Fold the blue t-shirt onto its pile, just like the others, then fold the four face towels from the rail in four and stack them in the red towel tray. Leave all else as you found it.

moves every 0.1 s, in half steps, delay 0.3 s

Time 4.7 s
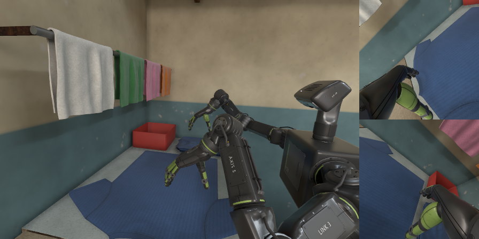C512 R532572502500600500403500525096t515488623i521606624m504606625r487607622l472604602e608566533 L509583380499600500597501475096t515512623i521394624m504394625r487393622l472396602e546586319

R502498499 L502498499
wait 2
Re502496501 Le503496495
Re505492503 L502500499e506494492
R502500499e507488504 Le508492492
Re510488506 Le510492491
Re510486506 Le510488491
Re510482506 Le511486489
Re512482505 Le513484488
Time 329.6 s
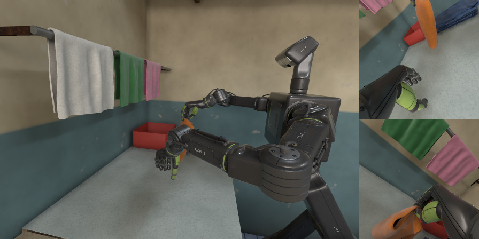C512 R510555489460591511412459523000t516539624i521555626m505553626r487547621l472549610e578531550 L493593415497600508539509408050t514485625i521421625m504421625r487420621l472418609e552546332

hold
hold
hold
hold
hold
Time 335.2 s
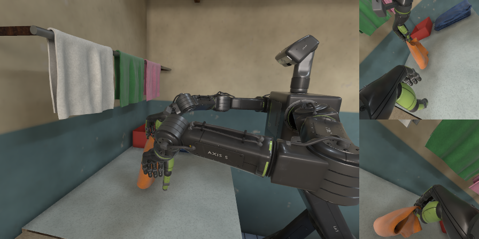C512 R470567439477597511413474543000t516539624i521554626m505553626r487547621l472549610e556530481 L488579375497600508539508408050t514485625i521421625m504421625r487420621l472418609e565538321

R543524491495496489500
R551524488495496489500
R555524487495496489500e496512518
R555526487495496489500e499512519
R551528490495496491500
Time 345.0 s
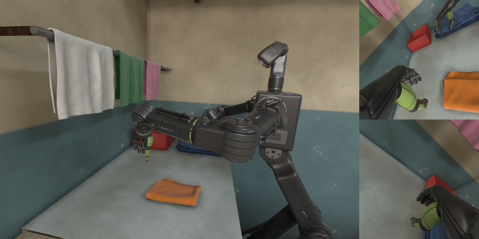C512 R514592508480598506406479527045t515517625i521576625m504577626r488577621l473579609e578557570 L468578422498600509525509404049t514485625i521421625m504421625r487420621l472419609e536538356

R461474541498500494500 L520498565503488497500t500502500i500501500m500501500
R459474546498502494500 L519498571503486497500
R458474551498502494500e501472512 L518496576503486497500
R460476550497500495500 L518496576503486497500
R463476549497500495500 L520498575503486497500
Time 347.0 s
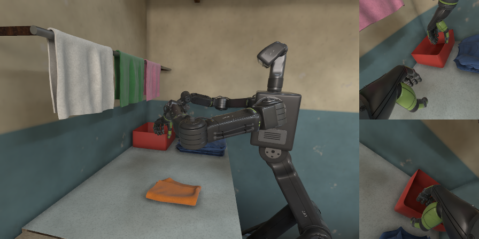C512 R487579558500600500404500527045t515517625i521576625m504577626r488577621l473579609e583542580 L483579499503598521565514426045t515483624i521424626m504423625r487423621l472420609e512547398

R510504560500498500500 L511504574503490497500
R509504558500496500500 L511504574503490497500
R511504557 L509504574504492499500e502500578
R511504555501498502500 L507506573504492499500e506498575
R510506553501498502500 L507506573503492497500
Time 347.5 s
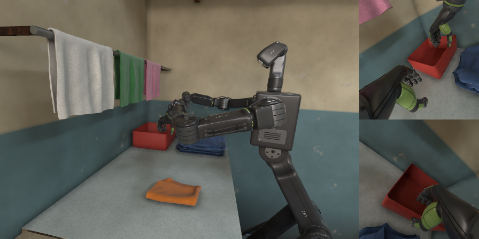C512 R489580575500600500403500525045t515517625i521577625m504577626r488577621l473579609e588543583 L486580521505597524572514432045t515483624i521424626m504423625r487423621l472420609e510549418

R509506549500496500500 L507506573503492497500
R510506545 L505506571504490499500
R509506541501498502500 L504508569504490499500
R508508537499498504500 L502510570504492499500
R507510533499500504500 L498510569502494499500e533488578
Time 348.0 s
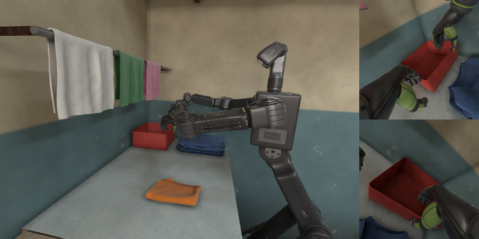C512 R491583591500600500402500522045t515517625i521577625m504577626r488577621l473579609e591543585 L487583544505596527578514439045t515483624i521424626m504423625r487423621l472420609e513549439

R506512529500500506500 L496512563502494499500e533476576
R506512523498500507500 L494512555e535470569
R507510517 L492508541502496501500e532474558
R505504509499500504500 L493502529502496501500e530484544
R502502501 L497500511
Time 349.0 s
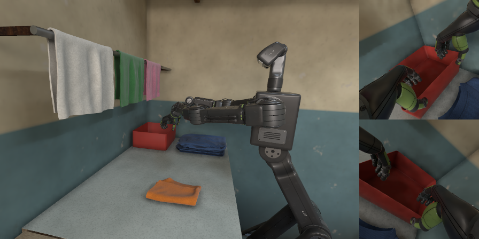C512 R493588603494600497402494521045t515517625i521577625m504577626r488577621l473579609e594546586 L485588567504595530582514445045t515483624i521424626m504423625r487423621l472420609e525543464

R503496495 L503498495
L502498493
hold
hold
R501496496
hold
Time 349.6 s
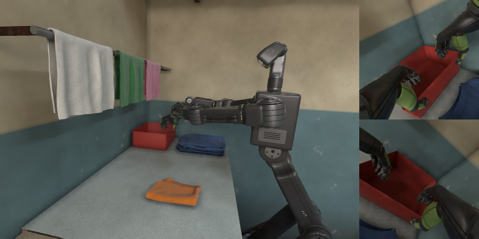C512 R493588603494600498402494521045t515517625i521576625m504577626r488577621l473579609e594546586 L485588567504595530582514445045t515483624i521424626m504423625r487423621l472420609e525543464

R501498496t500506500i500496501m500494500r500495500l500495500 L501498496t500495500i500505500m500505500r500505500l500506500
R501504496i500496501 L501502496
R501510496t500505500i500495500m500494500r500495500l500495500 L503508497i500505500m500505500r500505500l500506500
R501512498t500503499m500498499r500496500l500497500 L501512498t500496500i500503500m500504500r500504500
R501516498t501511498i500493499m500497499 L501516496i500503500m500501500
R501518498t500503499i500497499 L501520496t501488497i500507498m500503499
R501520498t500508499i500495499m500497500 L501520496t500497500i500503500m500501500
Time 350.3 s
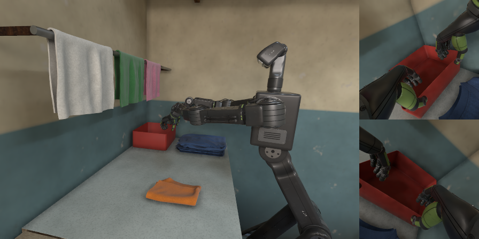C512 R492589602494600498402494521034t515522625i521572626m504571626r488572621l473574609e594547586 L485589567504595530582514445035t515478624i521429626m504429625r487428621l472427609e525544464

R501520498t499496501i500502500m500501500 L501520498502500499500t499502500i500498500
R501520496 L501518498t499505502
R499518496 L501516496i500498500
R499514496 L501512496
R501510496e491500496 L501510496
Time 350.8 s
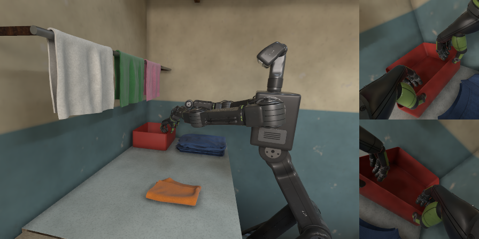C512 R492595603494600497402495521025t515528624i521568625m504568625r488570621l473572609e594550585 L484595567505595531582514445028t515474624i521432625m504431625r487430621l472428609e527548465

R503504497 L501506496
R503498497502500499500
hold
hold
hold
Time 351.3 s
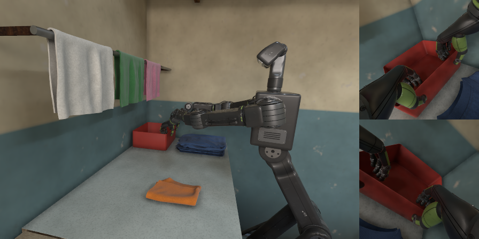C512 R492599603494600498402494521030t515525624i521569625m504570625r488570621l473572609e594551584 L484599567504595531582514445030t515475625i521431625m504431625r487430621l472428609e528549466

hold
R501498498
L503496495
L502496493
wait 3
Rt500505500i500496500m500496500r500495500l500495500 Lt500493499i500504500m500505500r500505500l500505500
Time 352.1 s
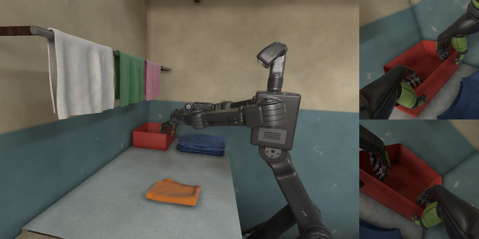C512 R492599603494600498402495521030t515525624i521569625m504570625r488570621l473572609e593551584 L484599567504595531582514445030t515475625i521431625m504431625r487430621l472428609e527549465

hold
Rt500505500m500496500r500495500l500495500 Lt500494500i500504500m500505500r500505500l500505500
Rt500504500i500496500m500496500r500495500l500495500 Lt500497500i500504500m500505500r500505500l500505500
Rt500504500m500496500r500495500l500495500 Lt500497500i500504500m500505500r500505500l500505500
Rt500504500i500496500m500496500r500495500l500495500 Lt500496500i500504500m500505500r500505500l500505500
Rt500504500i500496500m500496500r500495500l500495500 Lt500496500i500504500m500505500r500505500l500505500
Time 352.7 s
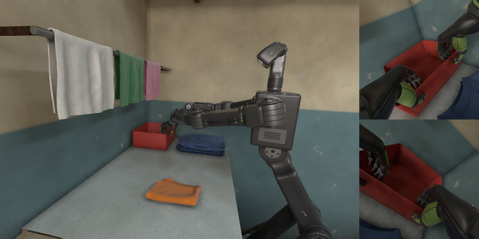C512 R492599602494600498402495521020t515530624i521565625m504565625r488564622l473567609e593551584 L484599567504595531582514445018t515469624i521435625m504436625r487436621l472433609e527549465

Rt500504500i500496500m500496500r500495500l500495500 Lt500496500i500504500m500505500r500505500l501505500
Rt500504500i500496500m500496500r500495500l500495500 Li500505500m500505500r500505500l501505500
Rt500501500i500496500m500496500r500495500l500495500 Lt500501500i500505500m500505500r500505500l500505500
Rt500499500i500496500m500496500r500495500l500495500 Li500505500m500505500r500504500l500505500
Ri500496500m500496500r500497500 Lt500498500i500501500m500500499r500504500l500505500
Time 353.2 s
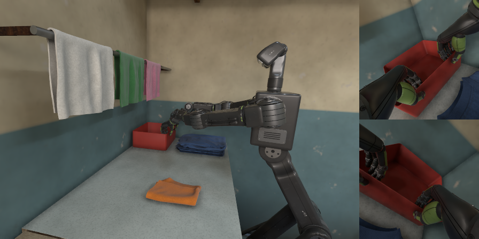C512 R492599602494600498402495521008t515536625i521559625m504559625r488556622l472559609e593551584 L484599567505595531582514445007t515464625i521442625m504444625r487444622l472441609e527549465

Ri500495500m500496500r500499500 Lt501490497i500503498m500500499
Ri500495500m500496500 Lt501487496i499505498m500501499
Rt501509498i500497499m500499500r500498499 Lt501491497i499504498m500501500
Rt502517495i499494497m500498498r500497499l500498500 Lt500492498i499506498m500501500r500501500
Rt502522492i499492495m500496497
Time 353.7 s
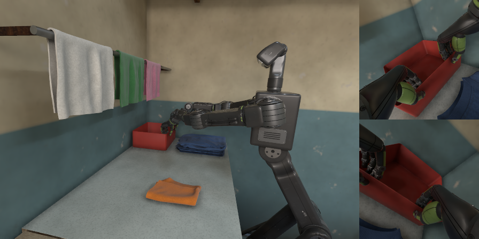C512 R492599602494600498402495521003t515535625i521553626m504553625r487552622l472553609e593551584 L484599567505595531582514445002t515463624i521445625m504448625r487450622l472449609e527549465

Rt502519492r501496498
Rt502519493i499490496m501495498r501495498l501498499 Lt500492498i500507498m500501500r500501500l500501500
Lt500493498
Rr501496498
Ri500491496r501496498 Lt500490497i500509497m500502499
Lt500488496
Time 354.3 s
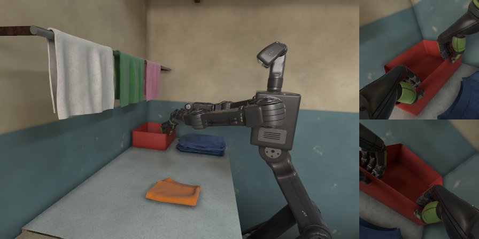C512 R492599602494600498402495520000t515539624i521552625m504552625r487551622l472552609e593551584 L484599567504595531582514445000t515461624i521444626m504449625r487451622l472449609e527549465

Lt501486495i499511496m500503498
Lt501484494
Lt501483493i499513495m501503498
Lt501482493
Li500514495m501504499r500501500l500501500
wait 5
R501494496
hold
hold
R500494494
R500494492t502520492i498492497l502498499 L505496495
R499494490 L504496491
R499494488 L503496489
R498496486t502520492m500496498l501499500 L503498489
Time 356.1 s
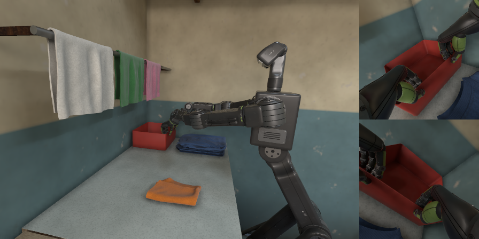C512 R492599602494600498402495520000t515538624i521551625m505552625r487551622l472551609e594551584 L484599567504595531582514445000t516461624i522445626m505451625r487453622l472451609e527549465

R498496486 L503498489
R498494484 L503498487
R498494484498502501500 L503496487
R498494484 L505498486
R498494486 L505498488
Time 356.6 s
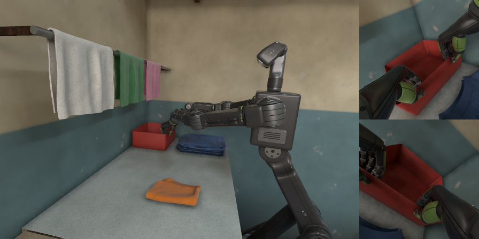C512 R492599601494600498402495520000t515538624i520551625m505552625r487551622l473552609e594551584 L483599565504595531582514445000t516461624i522445626m505450625r487453622l472451609e525549462

R498496486 L503498489
R499496488
L505498495
hold
R498494494
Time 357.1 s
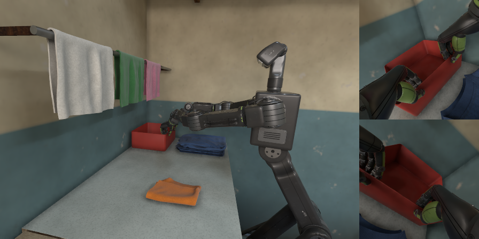C512 R491599598494600497402495521000t515538624i520551625m505552625r487551622l473552609e593551584 L483599562504595531582514445000t516461624i522445626m505451625r487453622l472451609e523550460

hold
hold
R498494484 L503496489
R495494474 L501496479
R493494465i500493497m500497499l500498499 L496498468
R491496457 L494498460500502500500
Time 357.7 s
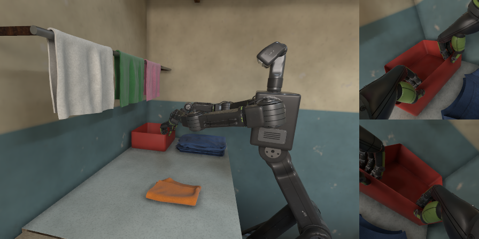C512 R491599597494600497402495521000t514538624i520551625m505552625r487551622l473552609e593551584 L483599562504595531582514445000t516461624i522445626m505451625r487453622l472451609e523550459

R489496451 L494498454e478498463
R486494448 L493498452
R486494446 L493496450
R487494445501500502500 L492496448
R487494445 L493498450
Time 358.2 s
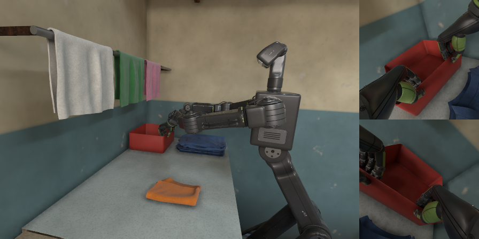C512 R488599587495600497402495521000t515538624i521551625m504552625r487551622l472551609e592552583 L480599551504595530582514445000t516461624i522445626m505450625r487453622l472451609e517550448

R488496447e480498489 L493498450
R487496445 L493498450
R487494445 L493496450
R490494447 L493496450e489492459
R490496447 L493498452e492494461
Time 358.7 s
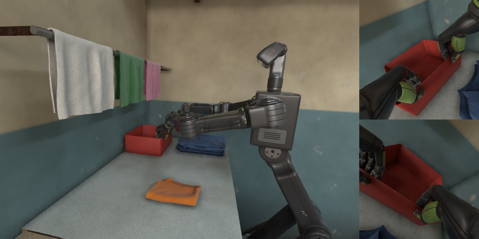C512 R485599574494600498402495521000t514538624i521551625m504552625r487551622l472552609e588552581 L477599538504595530582514445000t516461624i522445626m505451625r487453622l472451609e513551435

R490496447 L493498452
R490496447 L493498452t500483493i498514493m500504497
R490496447 L493496452
R490496447 L495498452
R490496447 L495498452
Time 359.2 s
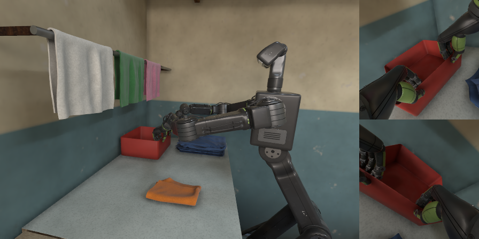C512 R482599561494600498402495521000t515538624i521551625m504552625r487551622l472552609e584553577 L474599525504595530582514445000t516461624i522445626m505451625r487453622l472451609e511551422

R492496446 L495498452
R492496448 L495496452
R492496448 L496496453e500490463
R492498448 L496498453
R492496448e475496476 L495496452
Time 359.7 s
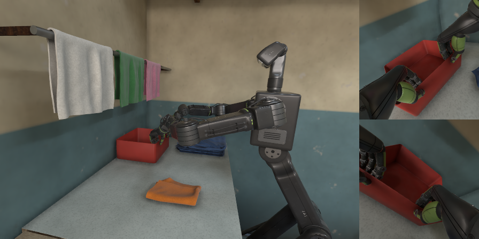C512 R480599548494600498402495521000t515538624i521551625m504552625r487551622l472552609e579555572 L472599512504595530582514445000t516460624i521445625m505450624r487453622l472451609e511551410

R492498448 L497496451500502500500
R494496446 L497496451
R497498441 L498498447
R499496440 L502496446
R505496451 L511496456
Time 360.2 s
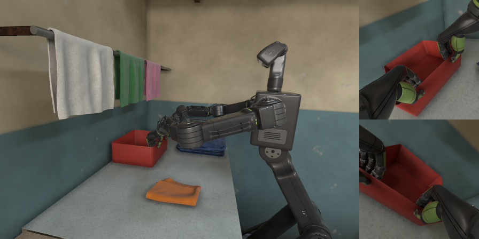C512 R478599535494600498402495521000t514538624i521551625m504552625r487551622l472552609e574555567 L469599499504595530582514445000t516460624i521445625m505450624r487453622l472451609e512549398

R515498465 L519496470
R529498478t503520492i500494498 L533496483
R541498485 L543496491
R550498487500500500500e518504520 L553496490
R554496486e518502520 L557496489e508498477
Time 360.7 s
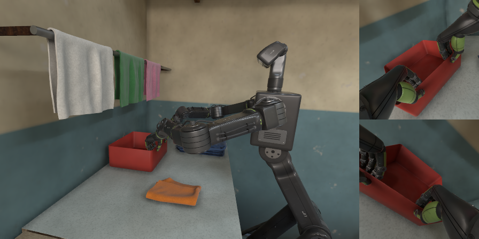C512 R480599524494600498402494521000t514538624i521551625m504552625r487551622l472552609e572556564 L472599488504595530582514445000t516461624i521445625m505451624r487453622l472451609e515548388

R554498484e519506518 L557496489
R552498484 L555496489
R550498487 L553496490
R550500487 L554496492
R551498488 L552496492
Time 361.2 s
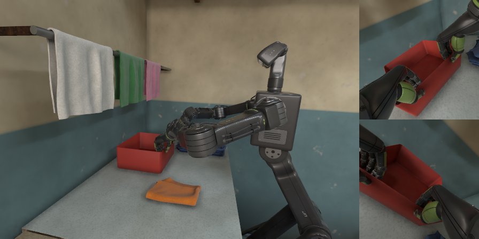C512 R494599520494600498402494520000t515538624i522551625m504552625r487551622l472552609e577558569 L486599484504595530582514445000t516461624i521445625m505451624r487453622l472451609e518549381

R551498488 L552496492
R551498488 L554496492
R551500488 L552496492
R545500490t504520492m500496498l502498499e513500511 L548496493
R541500491 L545496496
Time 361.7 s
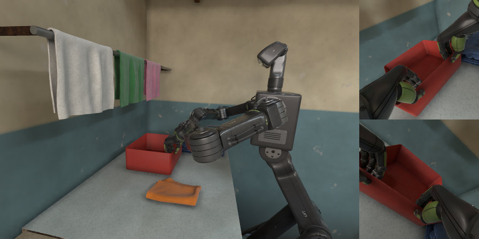C512 R508599517494600498402494520000t515538624i522551625m504552625r487551622l472552609e583560573 L500599481504595530582514445000t516461624i521445625m505451624r487453622l472451609e521550376

R533498493 L534496497
R526500495 L527496499
hold
hold
L505496503
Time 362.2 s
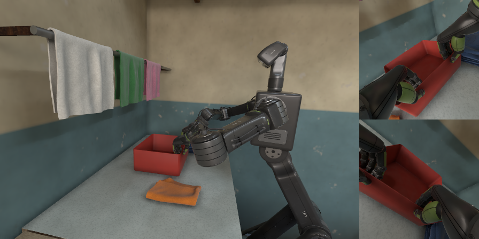C512 R516599515494600498402494520000t515538624i522551625m504552625r487551622l473552609e586561576 L508599480505595530582514445000t516461624i521445625m505451624r487453622l472451609e523552375

hold
B499500500
B491498500
B476495500
B461493500
R519496495r501495498l500499500 B452491500
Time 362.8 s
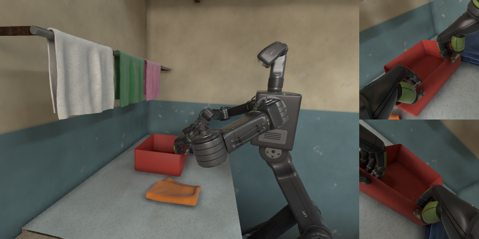C512 R518599515494600498402495520000t515538624i522551625m504552625r487551622l473552609e588561576 L510599479505595530582513445000t516461624i521445625m505451624r487453622l472451609e525552374

B451491500
B458492500
B472495500
Rm500497498l501497499 B488498500
R484506502
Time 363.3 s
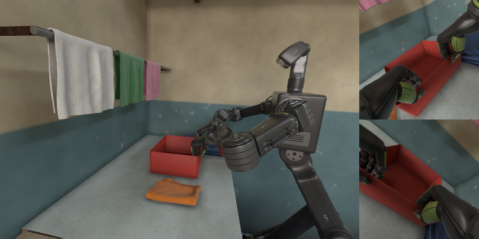C512 R543598509493600498402494520000t515538624i522551625m504552625r487551622l472552609e611561570 L535598473504595530582514444000t516461624i521445625m505451624r487453622l472451609e548552369

hold
hold
hold
hold
hold
